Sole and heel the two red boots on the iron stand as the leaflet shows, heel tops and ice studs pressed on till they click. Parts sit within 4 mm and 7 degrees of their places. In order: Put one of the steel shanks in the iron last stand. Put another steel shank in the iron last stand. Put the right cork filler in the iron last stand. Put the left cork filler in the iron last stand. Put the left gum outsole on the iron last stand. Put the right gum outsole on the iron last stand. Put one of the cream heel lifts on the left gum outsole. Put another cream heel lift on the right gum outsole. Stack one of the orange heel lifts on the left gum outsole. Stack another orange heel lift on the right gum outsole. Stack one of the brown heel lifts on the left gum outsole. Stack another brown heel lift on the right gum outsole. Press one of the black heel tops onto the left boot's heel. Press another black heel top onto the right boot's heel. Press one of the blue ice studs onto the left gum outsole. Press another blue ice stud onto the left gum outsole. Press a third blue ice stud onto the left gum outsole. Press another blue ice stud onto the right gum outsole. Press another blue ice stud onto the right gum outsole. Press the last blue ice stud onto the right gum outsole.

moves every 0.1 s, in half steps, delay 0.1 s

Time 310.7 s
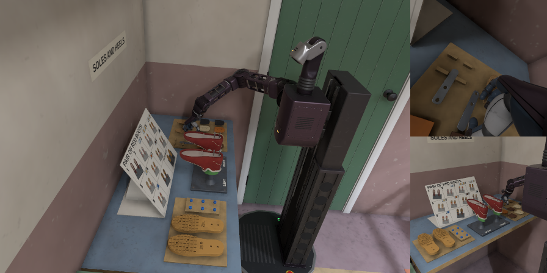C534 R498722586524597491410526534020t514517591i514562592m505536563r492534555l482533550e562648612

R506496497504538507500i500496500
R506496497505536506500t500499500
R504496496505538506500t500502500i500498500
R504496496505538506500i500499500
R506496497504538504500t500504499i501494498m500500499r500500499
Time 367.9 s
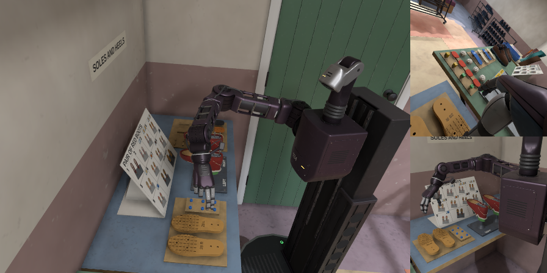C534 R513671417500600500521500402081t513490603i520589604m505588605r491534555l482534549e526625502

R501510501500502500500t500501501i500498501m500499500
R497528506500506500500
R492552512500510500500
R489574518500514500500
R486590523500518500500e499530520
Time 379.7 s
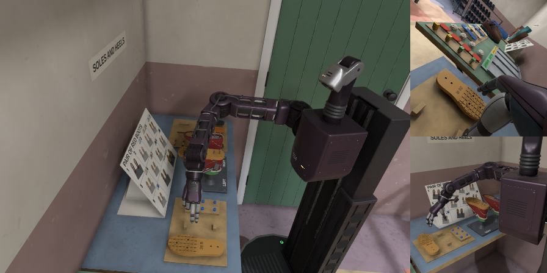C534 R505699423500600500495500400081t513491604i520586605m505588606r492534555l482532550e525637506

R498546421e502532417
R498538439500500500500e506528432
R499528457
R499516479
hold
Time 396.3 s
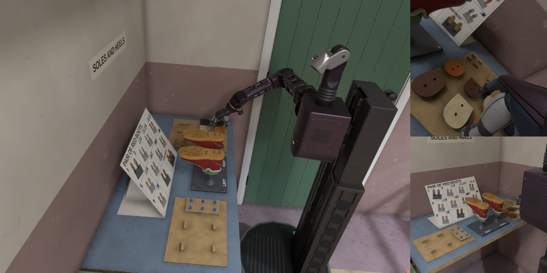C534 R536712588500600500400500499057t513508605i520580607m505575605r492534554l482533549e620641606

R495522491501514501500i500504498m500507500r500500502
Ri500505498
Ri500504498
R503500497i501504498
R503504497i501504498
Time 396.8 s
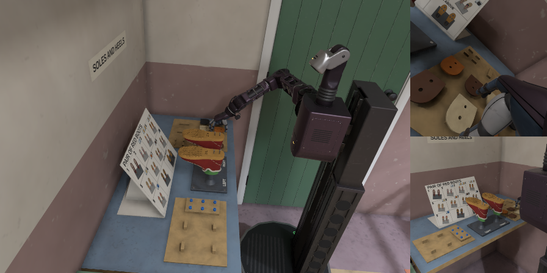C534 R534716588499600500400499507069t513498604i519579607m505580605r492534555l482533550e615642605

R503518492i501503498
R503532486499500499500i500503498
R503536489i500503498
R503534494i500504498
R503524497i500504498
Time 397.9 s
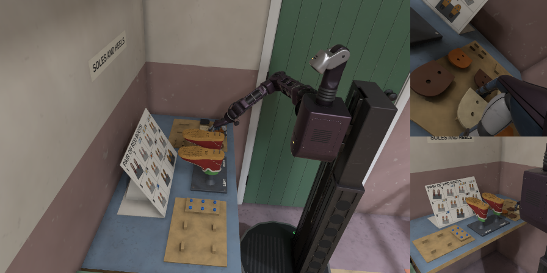C534 R534725586500600500400500507069t513498604i520579607m505581605r492534555l482533550e612645604

Ri500504498m500495500
Rt500505500i500504498m500495500
Rt500505500i500504498m500495500
Rt500501500m501500500
Rt500505501i500506499m500498500
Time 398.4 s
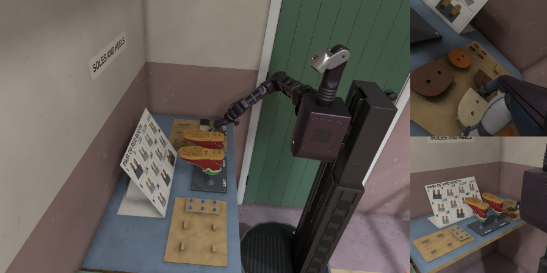C534 R534725586500600500400500507061t513504604i519579607m505575605r492534555l482533550e612645604

Rt500511500i500503499m500495499r500500498l500500498
Rt500516499i500499500m499491499l501500498
Ri500496501r500500497
Rt500514499i500496501m500489499l501500498
Rm501487499r500500498
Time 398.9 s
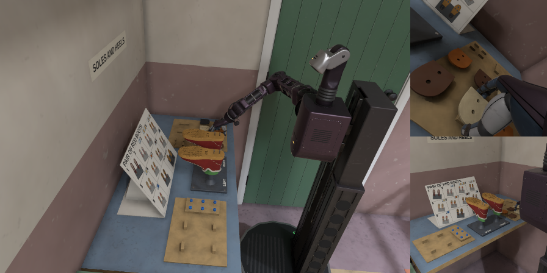C534 R534725586500600500400500507058t514508605i519580607m505577605r492534553l482533549e612645604

Rt499513499i500497501r500500498l500500498
Ri500498500r500500498l500500498
hold
R504502496t499514499r500500498l500500498
hold
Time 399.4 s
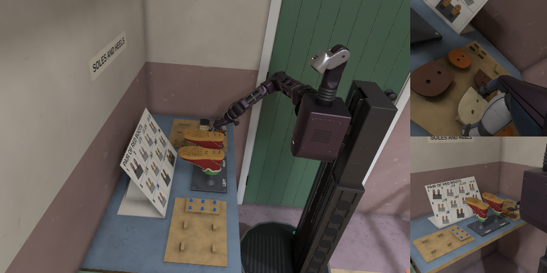C534 R534725586500600500400500507057t513507605i519579607m505576605r492534551l482533546e612645604

R503496497
R502484496r500501498l500501499
R502466493
R502452487
R501442472
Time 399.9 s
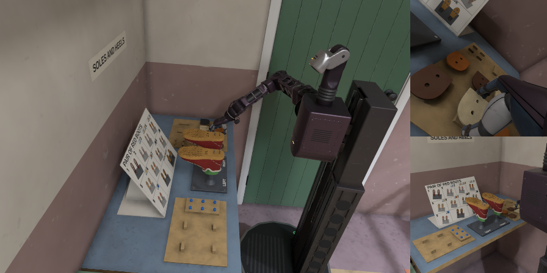C534 R534721586500600500400500507057t513507605i519578607m506575605r492534548l482534544e614644605

R499432452
R497426440t501516499i500501500r499501499l500501499
R497428435501498499500
R496428430
R494428432e468476497
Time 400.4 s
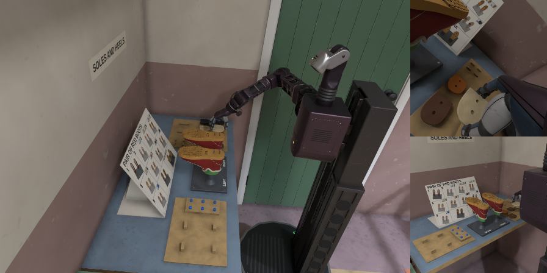C534 R533702574500600500400500507057t513507605i519579607m506575605r491535547l482535543e614640605

R496428430e466472493
R496430428e459474491
R495436423e448474485
R493440419t499514498i500498500m499488498r500501500e441472481
R494448413e437470476
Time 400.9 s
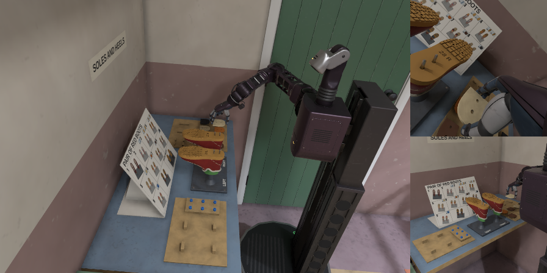C534 R532683556500600501400500507057t514507605i519579607m506576606r491535547l482535543e602633602

R492456409e433454466
R494470405e432438456
R493480401500498500500e433428445
R493494398e432428429
R493504398e435436421
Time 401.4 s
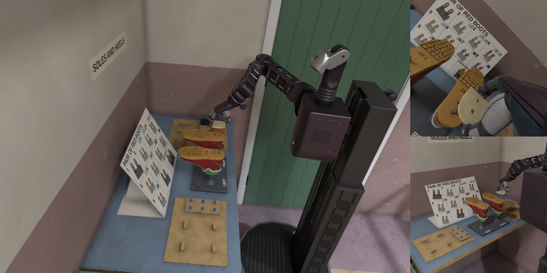C534 R529672532500600501400500506057t514507604i519578607m505576605r491536547l482535543e581617590

R494510405e444454421
R495512412e452466424
R496512425e463484439
R497508443e475500461
R499506466e488506484
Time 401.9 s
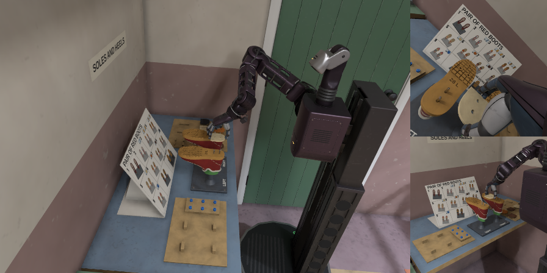C534 R527674507501600501400500506057t513507604i519578607m505576605r491536547l482535543e565604566

R502504485
hold
Rt498514499i500499500m501488498
hold
hold
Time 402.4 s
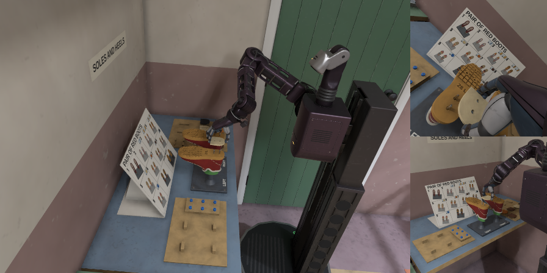C534 R527675503500600500400500506057t513507604i519578607m505576605r491536547l482535543e562605562

hold
hold
hold
R504500483e503490497
R504500469499498501500e499480479
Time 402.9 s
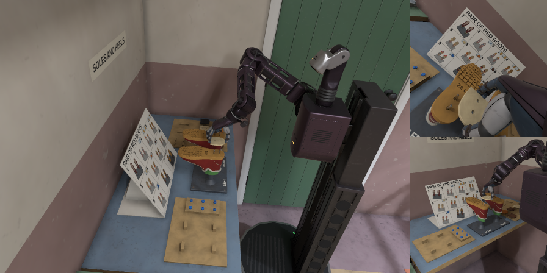C534 R527675503500600500400500506057t512507604i519578607m506576605r491536547l482535543e562605562

R502504458499496501500e493488474
R502510458t501515499m500488499
R503516473499498499500
R502520490
R503518497
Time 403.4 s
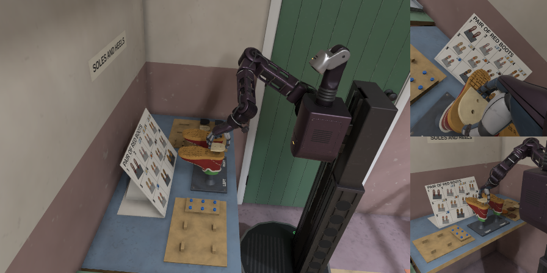C534 R527677495501600499400501504057t513508604i519578607m506576605r491536547l482535543e559603553

R503512497
R502510496
R502510496
R500512497
R501512499
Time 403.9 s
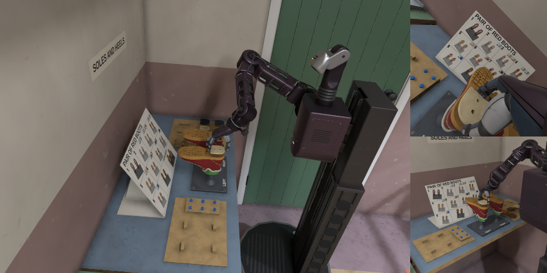C534 R527680495501600499400501503057t513508604i519578607m506576605r491536547l482535543e558605553

hold
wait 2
R502504496
R502508496
R503510497
R503510497t500511499m500490499
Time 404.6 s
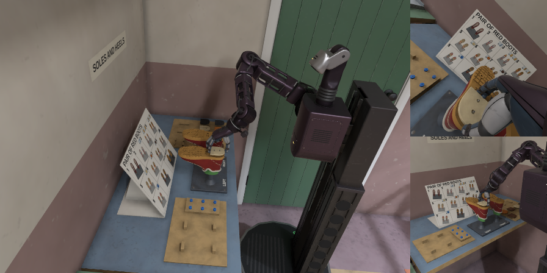C534 R527682495501600499400501503057t513508604i519578607m506576605r491536547l482535543e557607553

Rt500504500i500499500m500497500
Rt500499500i500501500m500501500
Rt500497500i500503500m500503500
Rt500497500i500504500m500503500
hold
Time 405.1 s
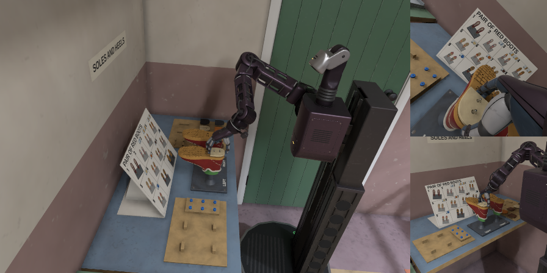C534 R527683495501600499400501503061t513506604i520580607m506578605r491536547l482535543e557607553

R500498497t500494500i500499500r500500501l500500501
R500480497i500499499r500499504l501498502
R501462501i500499499r500499503l501498505e522472521
R500456527i501503498r500498505l500499503e535470547
R496460558t500498500i501504498m500501500l500499505e546480574
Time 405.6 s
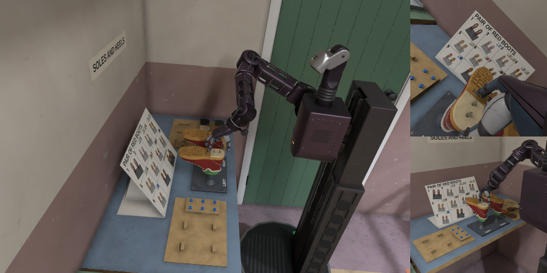C534 R527679495501600499400501503066t513500605i519577608m506580605r491535550l482533545e559604554

R494472585i501503499r500499503e556492593
R493484599i500504498l501499502e564502599
R493490602i500503499r500500502l500500501
R492492600501498501500i500505498
R490498601i500503499
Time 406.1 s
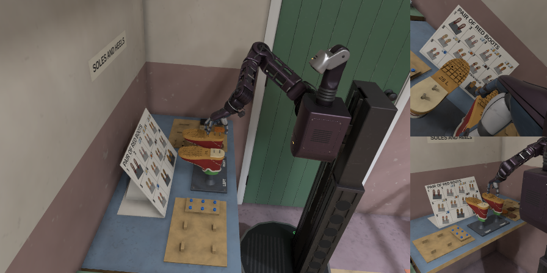C534 R525672518500600498400501503069t513498604i520577608m506581605r492534554l482532550e573602575

R492506600i500505498r500500501
R492516600i500503499e565556571
R492524597i501505498e561566563
R493534599i501503499e557562551
R493540596i501504498e552554539
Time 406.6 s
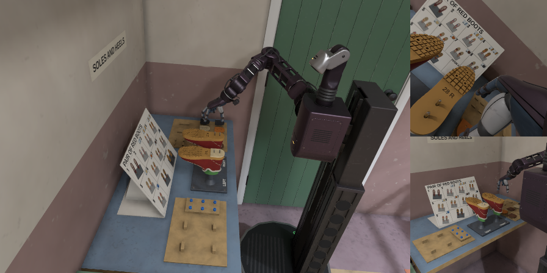C534 R522674546500600499400500502069t513498604i519577607m506581605r492534555l482532550e590613594

R493548590503500500500i500503499e541554530
R492554586i500504498e532554523
R492558583i500503499
R494562582i500504498
R495564580i500503499
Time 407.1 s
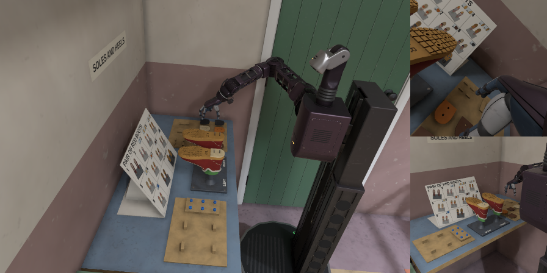C534 R519687572500600499400500502069t513498604i520577608m506581605r492534556l482532550e601626602

R495566578i500504498e504536504
R495568578500498500500i500503499
R495568575i501505498
R496564569501500501500i501503499
R497558562i501505498
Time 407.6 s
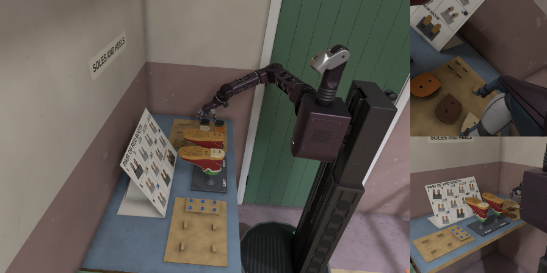C534 R517705595501600499400501501069t513498605i519577608m506581605r492534556l482532550e602635603

R499544547i500503499
R500530530i500504498
R502514511i500503499
Ri500504498
R505498493i500503499
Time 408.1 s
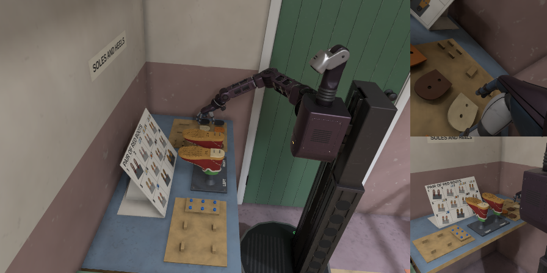C534 R516716608500600499400500501069t513498604i520577608m506581605r492534556l482532550e599640601

Ri500504498
Ri500503499
R503502492i501505498
R503516486i501503499
R502528482i501505498
R503532486i500503499
R505532490i500504498
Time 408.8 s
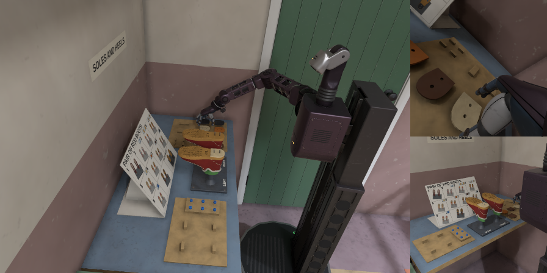C534 R516719606500600499400500501069t513498605i520577608m506581605r492534556l482532550e598642601

R505522490i500503499
R503512492i500504498
Ri500503499
R506500492i501504498
Ri501503499
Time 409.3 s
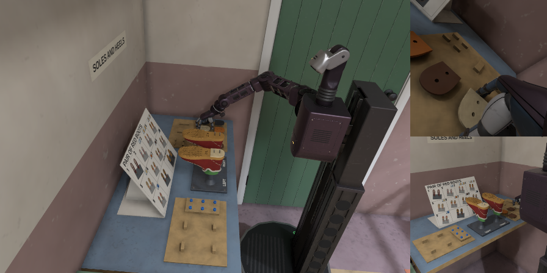C534 R516725606500600499400500501069t513498604i519577607m506581605r492534556l482532550e596645600

Rt500505500i501505498m500495500
Ri500505498
Rt500505500i500505498
Rt500504500i500505498m500495500
Rt500505500i500504498m500495500
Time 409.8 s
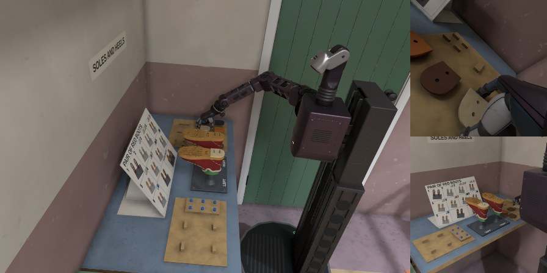C534 R516725606500600499400500501063t513502605i520578607m506577605r492534556l482532550e596644600

Rt499500500i500508498m499500500
Rt500506500i500505498m500498499r500500499
Rt500512500i500501500m500495499r500500498l501500498
Rt501516499i500496501m500492499r500500497
Ri500496501
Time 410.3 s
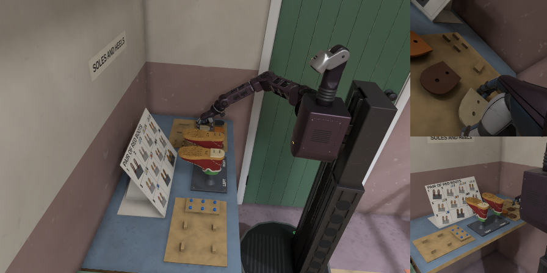C534 R516725606500600499400500501062t513505605i520583606m505576605r492534555l482532550e596644600

Rt500513499i500495501m500489499r500500498l501500498
Rm500487499r500500498
Rt499513499i500497500m500486498r500500498l501500498
Rr500500498l500500498
hold
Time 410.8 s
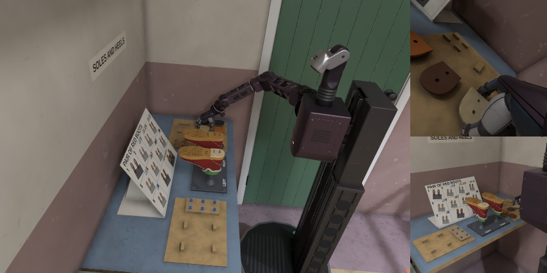C534 R516725606500600499400500501057t514508605i520579607m505576605r492533552l483533547e596644600

Rm500487499r500500498l500500498
hold
hold
hold
R506484492t499514499i500499500r500501499l500501499
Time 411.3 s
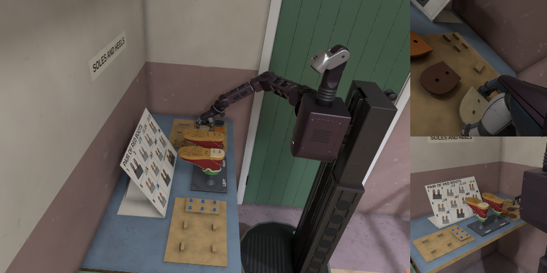C534 R516725606500600499400500501057t513507605i520578607m505576605r492533549l482533544e596644600

R505468490
R506454483e507478505
R508444473
R512438454t498514499r500501499l500501499e521478508
R515434434501502499500e524482508
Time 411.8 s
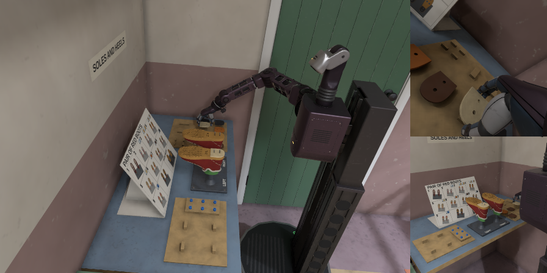C534 R516716604500600500400500501057t513507605i520578607m505576605r492534548l482534543e599639602

R516432423e518480505
R518434419500502500500
R516436417t500514499r499501499l500501500
R518438419
R518438419499500499500
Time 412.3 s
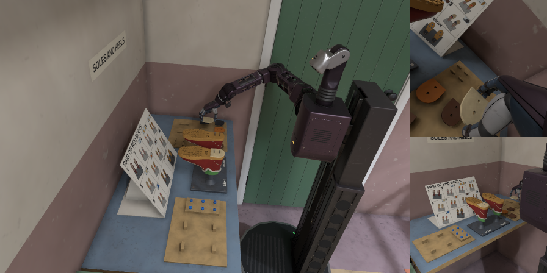C534 R520697585499600501400499503057t512507605i520578607m505576605r492535547l482535543e606633603

R518438416499502499500
R518442413
R518446413e474470489
R518452407
R520462406501502499500
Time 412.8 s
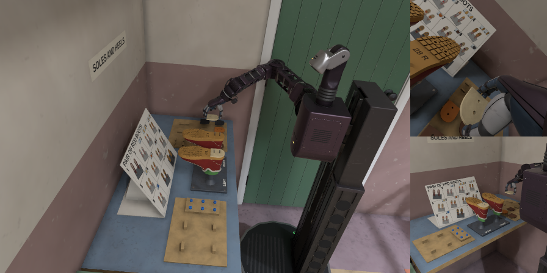C534 R524682566500600500400499504057t512507605i520578607m505576605r491536547l481535543e602627602

R518476407
R518488413e453470473
R516498431
R512500451
R507502475t501514499i499499500
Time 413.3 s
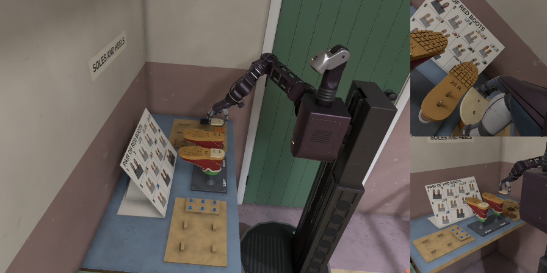C534 R528675541500600501400500505057t512507605i520578607m505576605r491536547l481535543e589619595

hold
hold
R502500482
R501500466
R502504455501498499500
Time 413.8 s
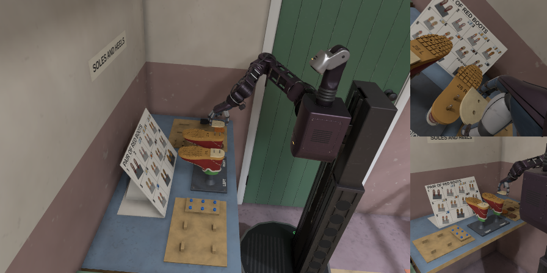C534 R529675538500600501400500505057t513507605i519578607m505576605r491536547l481535543e586618593

R503510453503498497500e469486475
R503518470e481486482
R502522487e496498496
R503518497
R503512497
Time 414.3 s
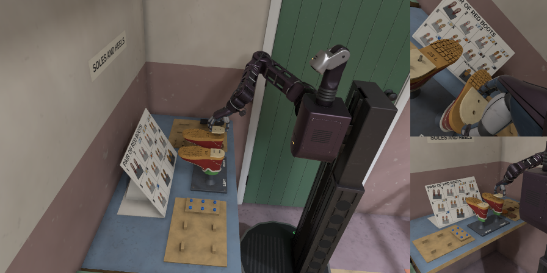C534 R529678529501600502400501505057t513507605i519578607m505576605r491536547l481535543e578615586

R502510496
R502510496
R503512497
R503512497
hold
